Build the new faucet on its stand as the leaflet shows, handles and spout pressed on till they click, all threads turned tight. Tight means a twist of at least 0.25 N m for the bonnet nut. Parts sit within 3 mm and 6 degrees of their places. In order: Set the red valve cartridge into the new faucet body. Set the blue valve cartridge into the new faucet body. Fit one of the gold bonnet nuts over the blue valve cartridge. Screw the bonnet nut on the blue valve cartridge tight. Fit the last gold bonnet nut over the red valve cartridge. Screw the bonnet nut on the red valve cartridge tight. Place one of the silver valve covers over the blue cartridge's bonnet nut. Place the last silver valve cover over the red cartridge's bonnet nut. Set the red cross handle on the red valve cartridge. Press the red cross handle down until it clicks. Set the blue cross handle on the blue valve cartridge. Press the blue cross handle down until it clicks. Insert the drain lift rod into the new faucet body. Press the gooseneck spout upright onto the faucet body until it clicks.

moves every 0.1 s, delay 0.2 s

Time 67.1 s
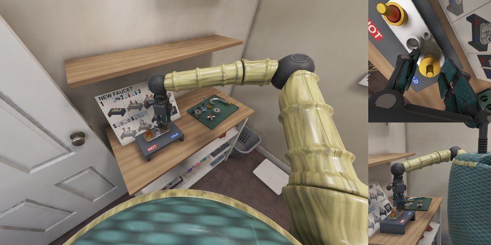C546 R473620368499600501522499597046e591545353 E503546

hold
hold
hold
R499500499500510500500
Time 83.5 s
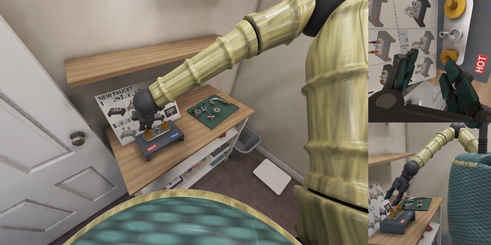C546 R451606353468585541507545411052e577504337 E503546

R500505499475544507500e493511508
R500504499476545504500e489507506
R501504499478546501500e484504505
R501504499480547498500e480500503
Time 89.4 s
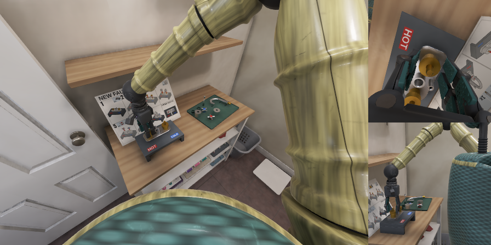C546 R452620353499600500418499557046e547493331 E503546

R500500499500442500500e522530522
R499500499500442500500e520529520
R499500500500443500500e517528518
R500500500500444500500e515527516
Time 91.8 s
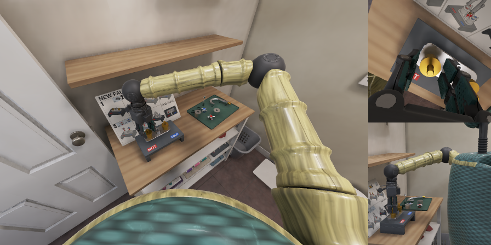C546 R452620353499600500552500585046e571547357 E503546

hold
hold
R500500500500501500478
hold
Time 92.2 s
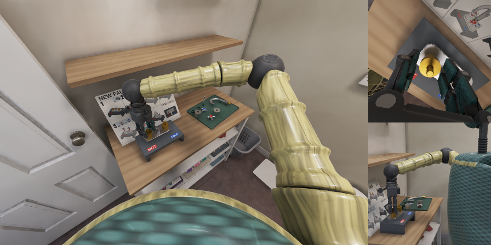C546 R452619353499600500550500587046e571547357 E503546

R500500499
hold
R500500499500501500500
R500500499500517500500e500497499
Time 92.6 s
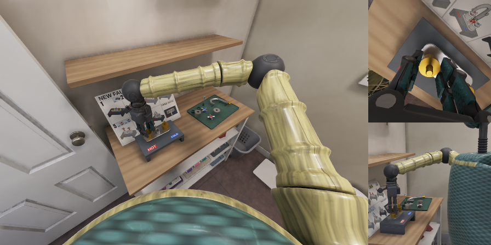C546 R452619353500600500551500586036e571547357 E503546

R500500499500538500500e499492498
R499501499500550500500e498487497
R499501499500553500500e498486497
R499501499500553500500e498487497
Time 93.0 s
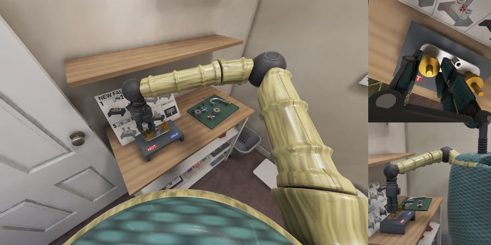C546 R452619353499600501584500555036e570543356 E503546

R499501499500553500500
R499501499500553500500e497485496
R498501499500553500500
R498501499500553500500e496483495
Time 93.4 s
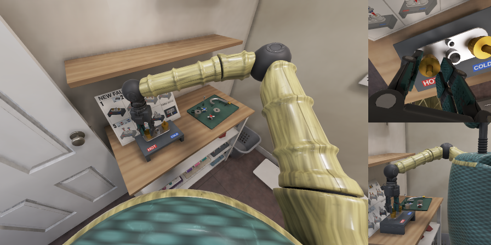C546 R452619353500600501598500479036e569537355 E503546

R498501499500553500500e496484495
R498501499500553500500e495484495
R498501499500553500500
R498501499500553500500e493480493
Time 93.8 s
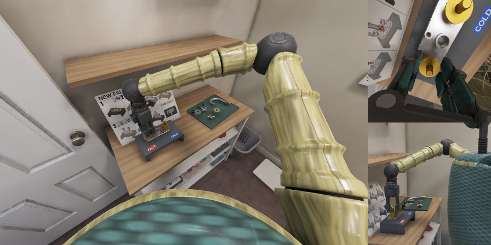C546 R452619353500600500555500416036e567530352 E503546

R497501499500553500500e493480492
R497501500500553500500e492481492
R497501500500554500500
R497501500501555500500e489476489
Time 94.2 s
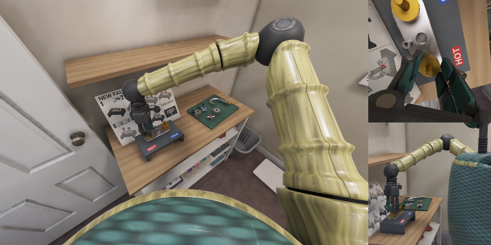C546 R452619353500600500479500402036e564521349 E503546

R498501500501555500500
R498501500501555500500e487474486
R498501500501556500500
R498501500500557500500e482472483
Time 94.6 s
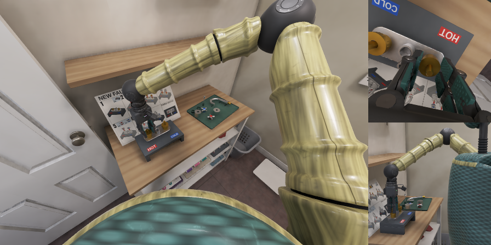C546 R452619353499600500421499439036e560513345 E503546

R498501500500558500500e480472482
R498501500501558500500e477471480
R498501500501558499500
R498501500500558499500e472471474
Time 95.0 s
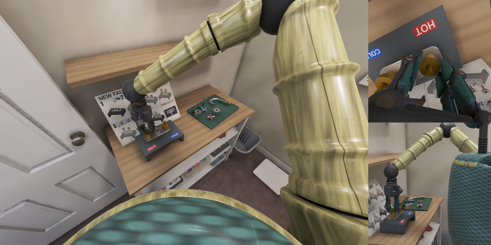C546 R452620353499600500404499530036e551498336 E503546

R498501500500559499500e471473473
R498501500500559499500
R498501500500558499500e465475470
R498501500500558499500
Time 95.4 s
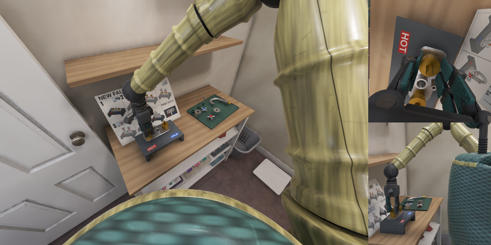C546 R451619353499600500461499592036e539486324 E503546

R499500500500551499500e468482473
R499500500500530500500
R499500500500510500500
hold
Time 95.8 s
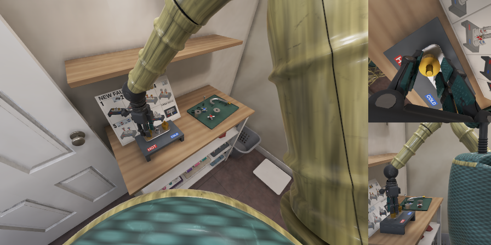C546 R452620353499600500527500596036e528479314 E503546

hold
R498500500500500500510
hold
hold
hold
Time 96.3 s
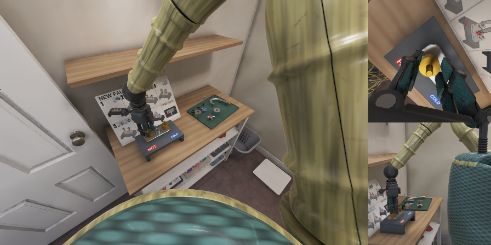C546 R451620353499600500529500596036e527479313 E503546

hold
hold
R501500500500493500500
R501500499500471500500e519510516
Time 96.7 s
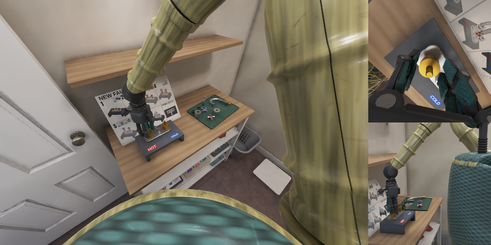C546 R451620353499600500529500596046e527479313 E503546

R500501499500451500500
R501501501500443500500e535523532
R500500501500442500500
R500500500500442500500e532528530
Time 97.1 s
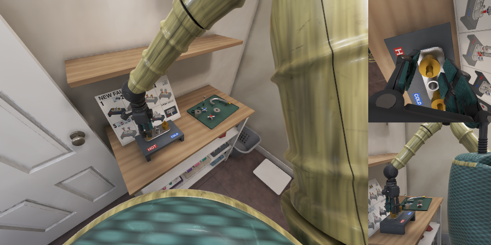C546 R451620353499600501469499595046e538485323 E503546

R499500499500442500500
R500500500499442500500e528531526
R500500500499442500500e526532525
R500501500500443500500e522531522
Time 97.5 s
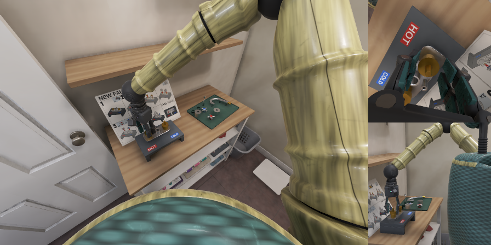C546 R451619353499600500407499537046e550497335 E503546

R500501500500444500500
R499500499500445500500e516527517
R499500499500445500500
R500501500500444500500e514527514
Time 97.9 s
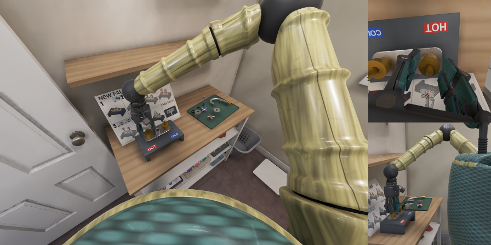C546 R452619353499600500410500456046e559509343 E503546

R500500500500444500500e514529514
R500500499500446500500
R500500500500447500500e509520509
R499500499500447500500e509522509
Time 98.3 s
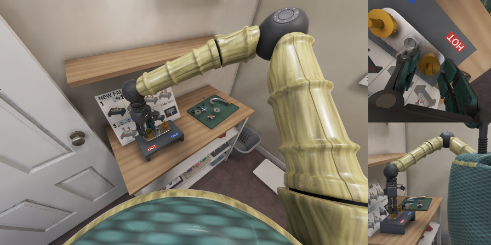C546 R452620353499600500472500404046e564520348 E503546

R500500500500447500500e508523509
R500500500500447500500
R500500500500447500500e506520507
R500500499500447500500
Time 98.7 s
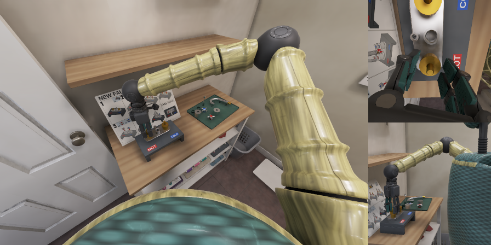C546 R452620353499600500548501412046e567529352 E503546

R500501500500447500500e505519506
R500500500500447500500e504520506
R500500500500447500500
R500500499500447500500e503515504
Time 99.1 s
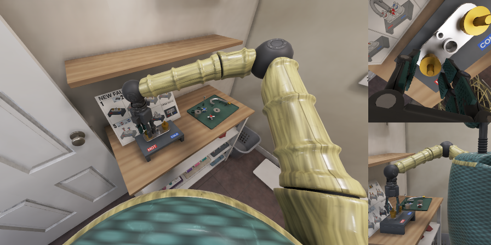C546 R452620353499600500596501473046e569538355 E503546

R500500499500447500500e503517504
R500501500500447500500e503517504
R500500500500447500500e503513503
R500499500500447500500e502513503
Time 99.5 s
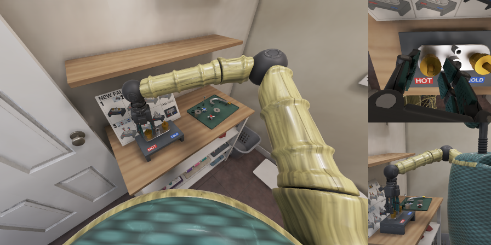C546 R452620353499600500587500549046e570544356 E503546

R500500500500459500500
R500500500500480500500
hold
hold
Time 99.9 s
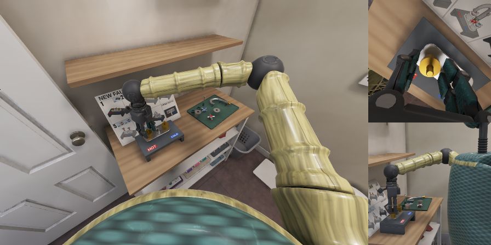C546 R452620353499600500546500589046e571548357 E503546

hold
R500500500500500500479
hold
hold
R499500499
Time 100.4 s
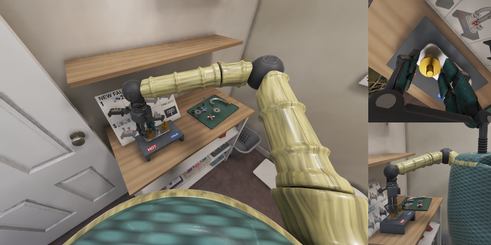C546 R452620353500600500546500589042e571548357 E503546

hold
hold
R499500499500512500500e500500500
R499500499500533500500
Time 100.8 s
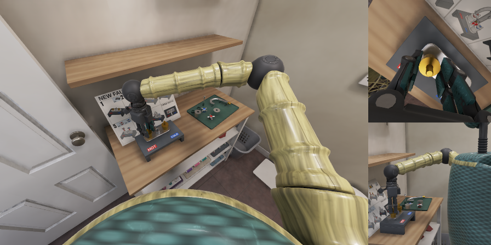C546 R452620353500600500546500589036e571548357 E503546

R499500499500547500500e499490498
R499500499500552500500
R499500499500553500500e498487497
R499500499500553500500
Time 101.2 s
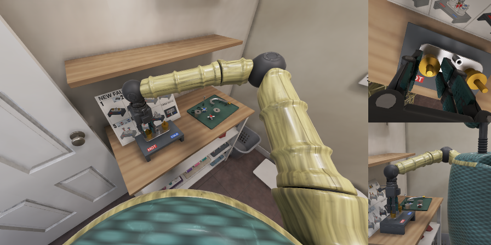C546 R452620353499600500583500556036e571545357 E503546

R499500499500553500500e497486496
R498500499500553500500e496486496
R498500499500552500500e496485496
R498500499500552500500e495482495
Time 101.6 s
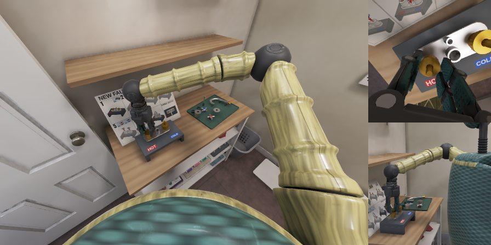C546 R452619353499600500595501470036e569537354 E503546

R498500499500553500500e495483495
R498500499500553500500
R498500500500552500500e493482494
R498500500500552500500
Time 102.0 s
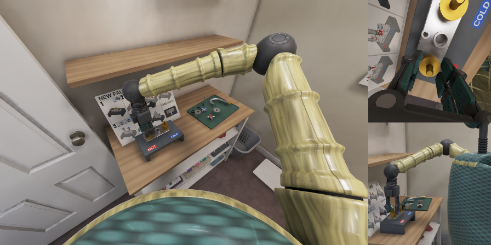C546 R452620353499600500547501412036e567529352 E503546

R498500500500553500500e492481492
R498500500500553500500
R498500500500554500500e490479491
R498500500500555500500
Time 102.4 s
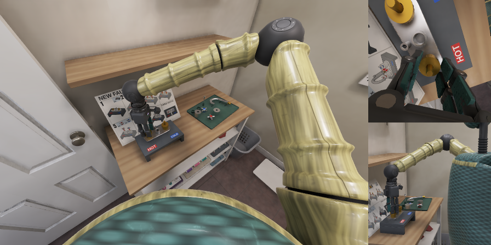C546 R452619353499600500480500402036e565523350 E503546

R498500500500555500500e488476488
R498500500500555500500e487476487
R498500500500555500500e485475486
R498500500500555500500e482473484
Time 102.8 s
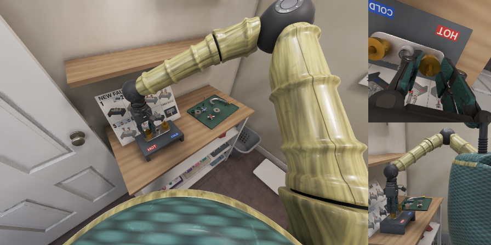C546 R452620353499600500410499456036e559510344 E503546

R498500500500556500500e480472482
R498500500501557500500e477471479
R498500500501558499500
R498500500500558499500e472471475
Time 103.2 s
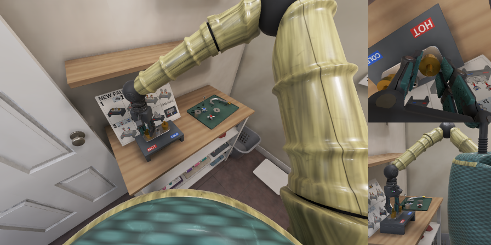C546 R452620353499600500407499537036e552499336 E503546

R498500500500558500500e471473474
R498500500500558500500e469474472
R498500500500558499500e466475470
R498500500500557499500e465478470
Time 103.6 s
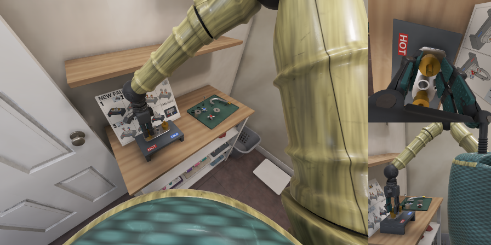C546 R452620353499600500468500595036e540487325 E503546

R498500500500539499500
R498500500500515500500
R498500500500503500500
hold
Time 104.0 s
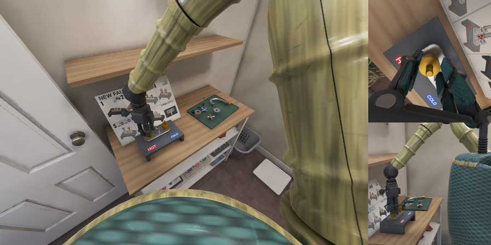C546 R452620353500600500524500597036e530480316 E503546

R498500500500499501510
hold
hold
hold
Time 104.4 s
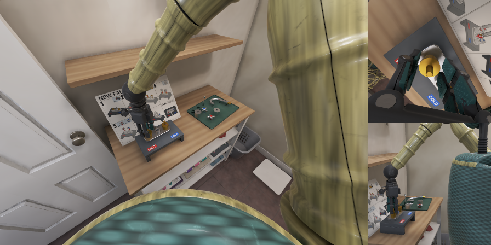C546 R451620353499600500524500597046e530480316 E503546

R500500499500499500500
R500500499500481500500e511506510
R500500500500457500500e525516523
R501500501500444500500e533523530
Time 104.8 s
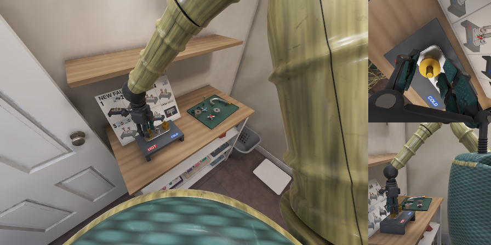C546 R451620353499600500513500599046e532481318 E503546

R501500501500442500500e533526531
R500500500500442500500e531528529
R499501499500442500500e528529527
R500501500500442500500
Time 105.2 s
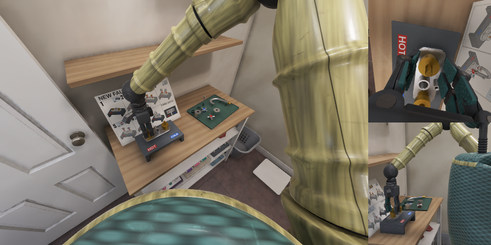C546 R451620353499600500434500575046e546492330 E503546

R500500500500442501500e523530522
R499500499500443501500e523531521
R500501500500444500500e519530519
R500500500500444500500e515527516
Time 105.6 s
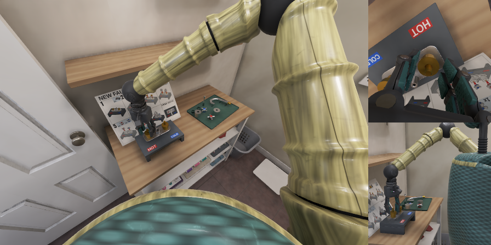C546 R451620352499600500400499499046e556505340 E503546

R499500499500445500500e514526515
R500500500500446500500e512525513
R500501500500446500500e511525512
R500501500500447500500e510525511
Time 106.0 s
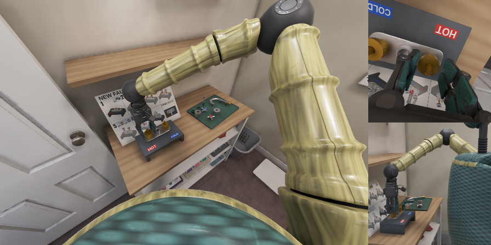C546 R452620353499600500433500426046e562516347 E503546

R500500500500447500500
R500500499500447500500e507520508
R500500499500447500500e507521508
R500500500500447500500e506520507
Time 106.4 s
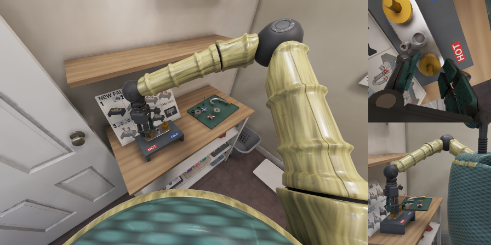C546 R452620353499600500506500400046e566526351 E503546

R500500500500447500500e506518506
R500500499500447500500e505519506
R500500500500447500500e505518506
R500501500500447500500e504517505
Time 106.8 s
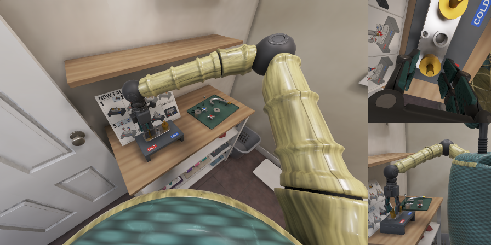C546 R452620353499600500575500434046e568534354 E503546

R499500500500447501500e504515504
R500500499500447500500e503516504
R500499500500447500500e503515504
R500500500500447500500e502516504
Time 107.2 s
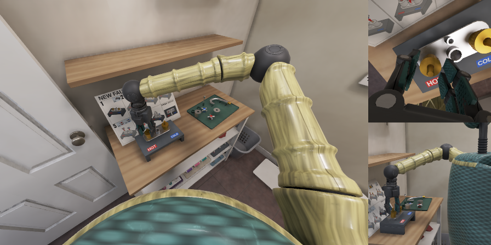C546 R452620353499600500600501498046e570540355 E503546

R500500500500447500500
R500501499500447500500e502514503
R500500499500451500500
R500500500500469500500
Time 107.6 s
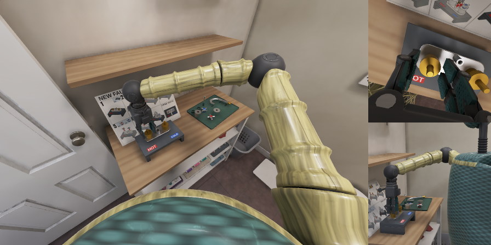C546 R452620353500600500572500570046e571546357 E503546

Re501505501
hold
R500500500500500500500
hold
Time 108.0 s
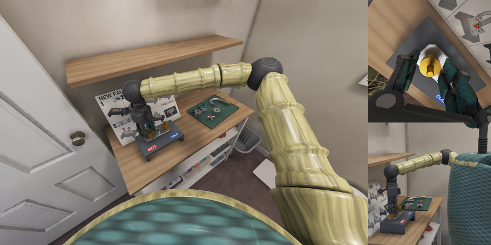C546 R452620353500600500542500591046e571550358 E503546

R500500500500500500479
hold
hold
R499500499
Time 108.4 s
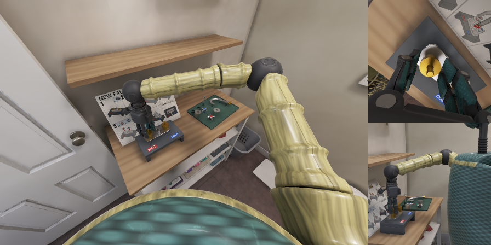C546 R452620353500600500541500591037e571550357 E503546

R499500499500504500500
R499500499500522500500
R499500499500541500500e499490498
R499500499500551500500
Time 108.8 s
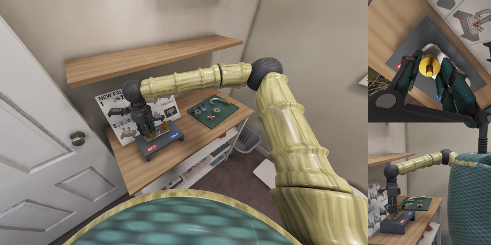C546 R452620353500600500553500585036e571548357 E503546

R499500499500553500500e498487497
R499500499500553500500e498488497
R499500499500552500500e498488497
R499501499500552500500e497486497
